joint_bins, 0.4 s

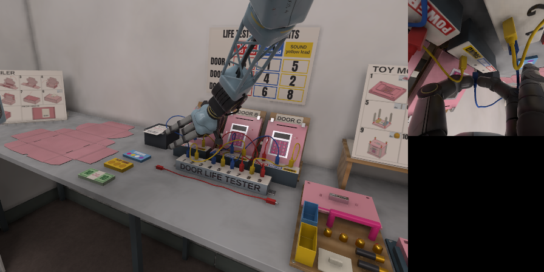R joints -5 77 51 88 -14 19 -161, 582 636 96, -19 68 -71, -97 -25 3, 5, tips 0 -16 158, 30 107 171, 0 12 160, -30 107 171. Torso joints 590. Base. Camera 375 -188 402, 27 90 -34, 96 -27 5

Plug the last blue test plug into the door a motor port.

129 129 129 128 124 128 132 0 128 122 132 128 127 128 128 136 135 128 127 129 127 128 128 128
